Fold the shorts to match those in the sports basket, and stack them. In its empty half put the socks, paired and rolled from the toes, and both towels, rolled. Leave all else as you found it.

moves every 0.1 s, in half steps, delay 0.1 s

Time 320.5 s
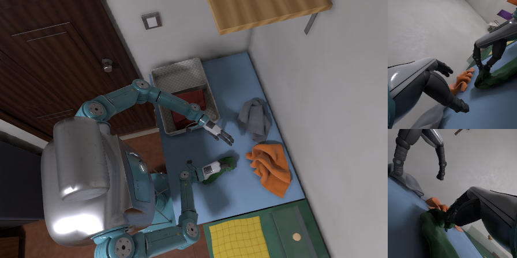C568 R522798316574564520562423517000t514538625i519552626m504552626e474753238 L519790348552577462438564546090t515506624i521401626m504401625e418740396

R520490504
R522496505
R527500507
R531500508
R532500506
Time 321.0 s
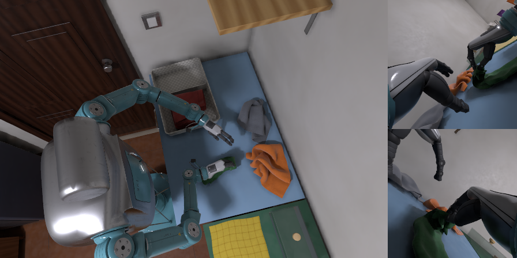C568 R528796318574564520562423517000t514538625i519552626m504552626e476751239 L519790348552577462438564546090t515506624i521401626m504401625e418740396

R532500506501502498500
R527500507
R523502507
R518502504
R510502501
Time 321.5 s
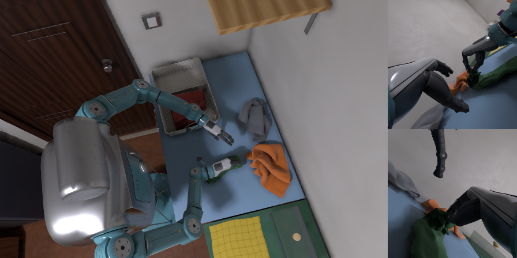C568 R536797320575563520561423516000t514538625i519552626m504552626e477750243 L519790348552577462438564546090t515506624i521401626m504401625e418740396

R502510501501500498500
R496518501501500496500
R492520499
R492516498
R496510499
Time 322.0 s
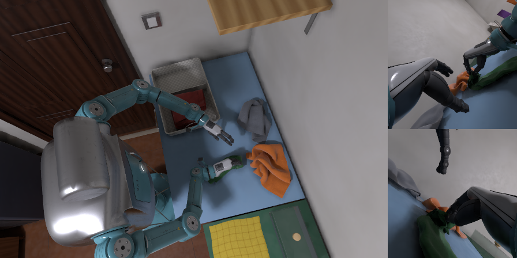C568 R536799320576562520560422516000t514538625i519552626m504552626e475751245 L519790348552577462438564546090t515506624i521401626m504401625e418740396

hold
hold
R498494499501500498500
R496488499e507494498
R496480499501502496500e510492495
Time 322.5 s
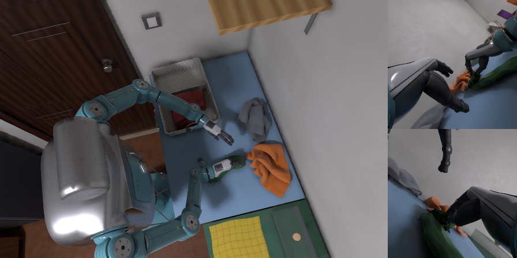C568 R535800320576561520559421516000t514538625i519552626m504552626e475751245 L519790348552577462438564546090t515506624i521401626m504401625e418740396

R496474499502502494500
R494474498
R494474498502500494500
R496478499
R497484501501500496500
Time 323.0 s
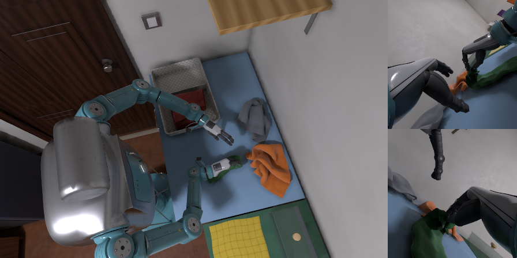C568 R534793319579558520556419514000t514538625i519552626m504552626e477750242 L519790348552577462438564546090t515506624i521401626m504401625e418740396

hold
R500498500
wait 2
R500504500
R498510499
R498516499
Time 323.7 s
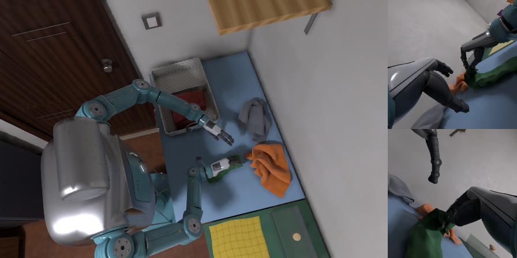C568 R534792319580557521555418514000t514538625i519552626m504552626e476750242 L519790348552577462438564546090t515506624i521401626m504401625e418740396

R498518499
R496518499497498501500
R494518498
R492518498499498502500
R488518498
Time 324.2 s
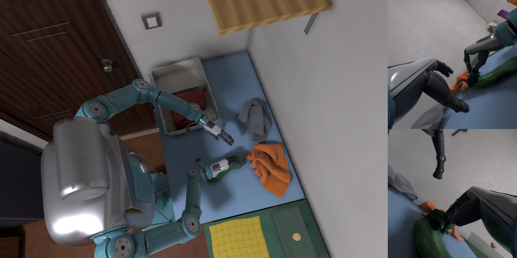C568 R533797319579558521556418515000t514538625i519552626m504552626e474752243 L519790348552577462438564546090t515506624i521401626m504401625e418740396

R487514496499498502500
R485512495499498504500
R483512493499496504500
R483512493499494502500
R483510494499494502500
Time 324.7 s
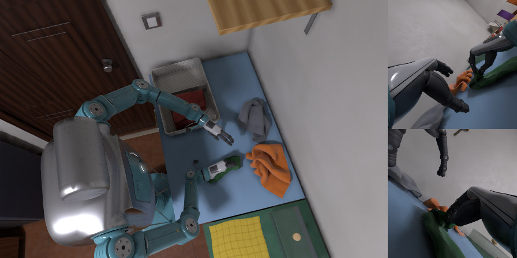C568 R529801318577560522557420517000t514538625i519552626m504552626e473753241 L519790348552577462438564546090t515506624i521401626m504401625e418740396

R483508494499496504500
R487506496499496504500
R491504495
R494502498e505496497
hold
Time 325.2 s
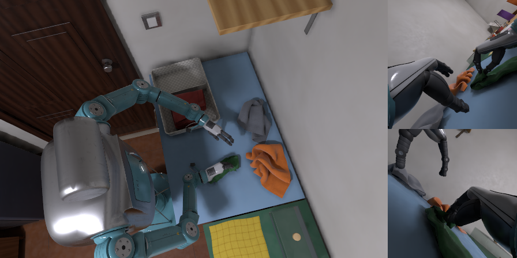C568 R525802316575562525558421520000t514538625i519552626m504552626e474753238 L519790348552577462438564546090t515506624i521401626m504401625e418740396

hold
R500500500
hold
Rt504526489i500483492m500492495
R500500500499500502500t503514494i501493496m500500497
R500498500499500504500t502497498i501510500m500510499
R500494500498500506500t501488500i500514500m501513500
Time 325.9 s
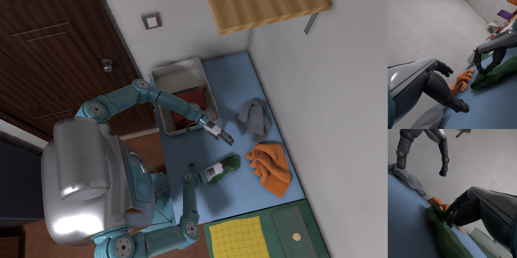C568 R525802316574562524559422520000t515539624i521553626m504554625e474753238 L519790348552577462438564546090t515506624i521401626m504401625e418740396

R500494500500500506500t501486501i500515500m500514501
R500494500500500506500i500509500m500508501
R500496500498500506500t500496500i500503500
R500496500
R500498500499500502500i500499500
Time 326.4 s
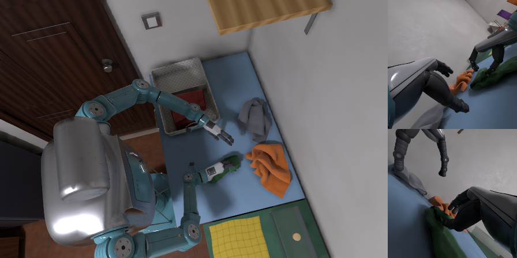C568 R525801316571566524563425521027t516526624i521568626m504568625e476752236 L519790348552577462438564546090t515506624i521401626m504401625e418740396

hold
hold
hold
R504490501498500508500t499497500i500503500m500503500
R506478502495502515500
R509468505493504523500m500502500
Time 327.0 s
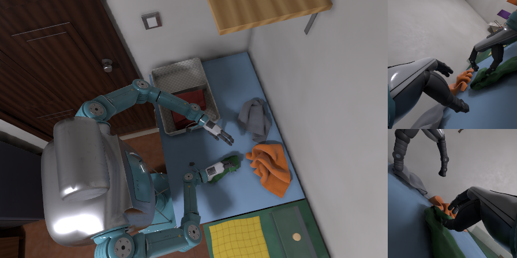C568 R525801316569568523565427521027t515526624i521568625m504568625e477751235 L519790348552577462438564546090t515506624i521401626m504401625e418740396

R510470507491506529500t500499500
R514478509492504531500
R516488509492504533500e523474507
R518494510492504533500e523472514
R519494512492504533500
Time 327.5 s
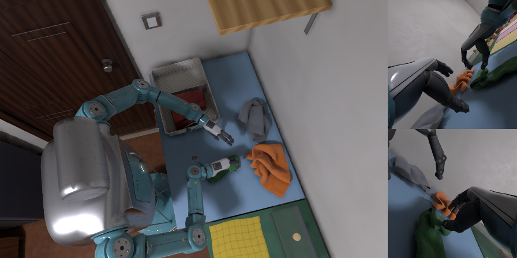C568 R527795318551585515582447523032t515524624i521570626m504570625e482746234 L519790348552577462438564546090t515506624i521401626m504401625e418740396

R520496511492504533500
R520496509492504533500
R520496509492504533500
R520496509492504533500
R517498507493504534500
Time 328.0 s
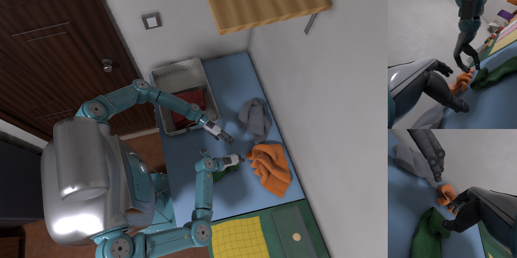C568 R531795320523597506594476523032t515524624i521570626m504570625e486740240 L519790348552577462438564546090t515506624i521401626m504401625e418740396

R515502507493504534500
R515506507494504532500
R513512506494504532500
R513518504493504534500
R511524504494502532500
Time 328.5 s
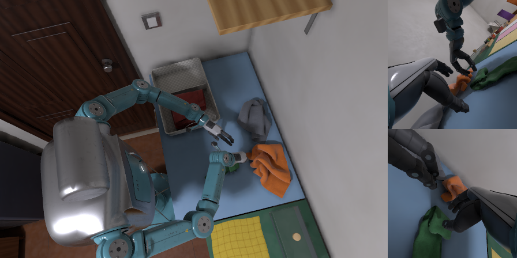C568 R534797322490600499598510520032t515524624i521570626m504570625e488733252 L519790348552577463438564546090t515506624i521401626m504401625e418740396

R506528502495502522500
R502534501498502512500e494488532
R501534498e495492522
R503526499500500500500e493498515
R500514500e496500507
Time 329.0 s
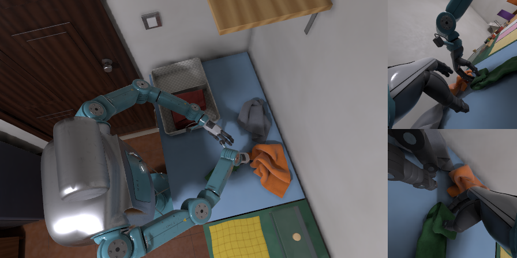C568 R535804322476597496595525518032t515524624i521570626m504570625e486730260 L519790348552577463438564546090t515506624i521401626m504401625e418739396

hold
hold
hold
R498502499t500501500i500498500m500498500
R496504501t500504500i500494500m500495500
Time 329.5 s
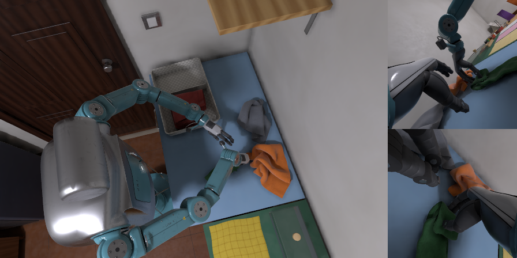C568 R535805322476597496595524518032t515523624i521570626m504570625e486730260 L519790348552577462438564546090t515506624i521401626m504401625e418740396

R496504501m500495500
R496502501t500504500i500494500m500495500e506494496
R494502498t500504500i500494500m500494500
R494502498i500494500
R494504498t500504501i500494500m500494500
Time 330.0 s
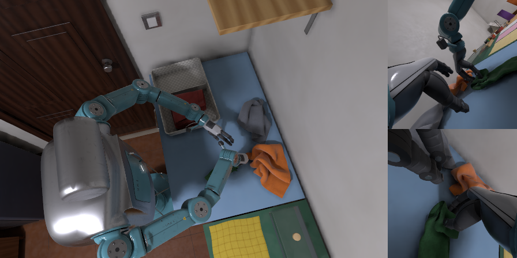C568 R534806322476597496595524518019t515528624i521562626m504563626e486730259 L519790348552577462438564546090t515506624i521401626m504401625e418740396

R494504500t500504500i500494499m500494499
R494504498t500505500i500493500m500494500
R494504498t500506500i500494500m500494500
Rt500506500i500494500m500495500
Rt500507499i500492498m500494499
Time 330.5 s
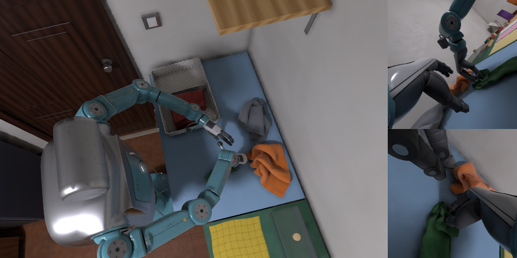C568 R532806322476597496595524518008t515532625i521555626m504555626e487731258 L519790348552577462438564546090t515506624i521401626m504401625e418740396

Rt500503499i500492498m500493499
Rm500493499
Rt501507499i499496499m500497499
Rt501513497i499495498m501497498
Rt502517496i498492497m501496497
Rt502518495i499490496m501495497
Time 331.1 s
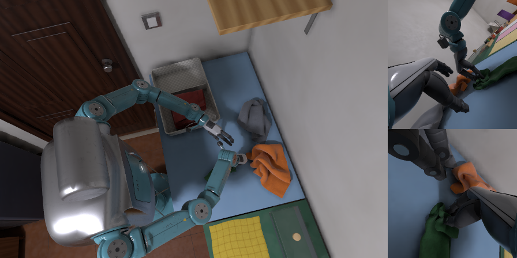C568 R532806322476597496595524518004t515532626i521551626m504552626e487731258 L519790348552577462438564546090t515506624i521401626m504401625e418740396

hold
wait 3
R498498499499500496500
R496490499501498490500
R492484498504498482500
R489478496505498477500m500494497
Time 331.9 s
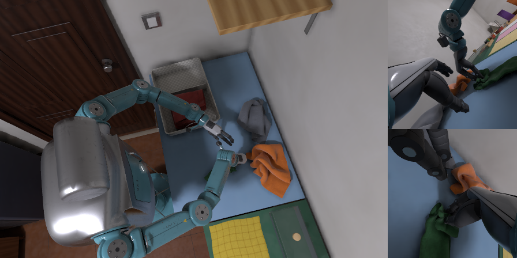C568 R532805322481598496596520519004t515532626i523550626m504552626e488732253 L519790348552577462438564546090t515506624i521401626m504401625e418740396

R486476498504496476500
R486478498504496476500
R484480497505496477500
R484484497505494477500
R485486495505494477500e504502474
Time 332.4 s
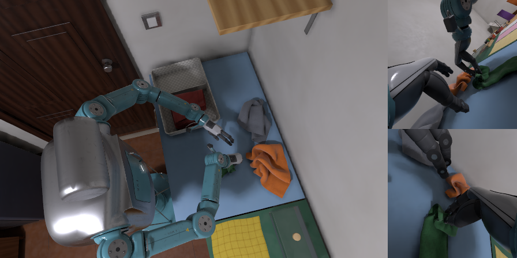C568 R529800321501600500598499522003t515533625i523550626m504552626e490733245 L519790348552577462438564546090t515506624i521401626m504401625e418740396

R482488496505494477500
R482488496505494477500
R482490496507494477500
R483492494507494477500
R481492494505494478500
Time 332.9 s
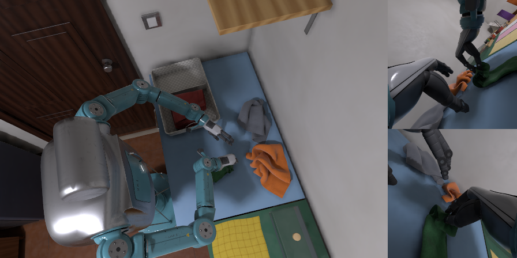C568 R525796320524597508593475527003t515533625i523550626m504552626e490736238 L519790348552577462438564546090t515506624i521401626m504401625e418740396

R483496494504494482500
R488498498504496487500
R494500500502498492500
hold
hold
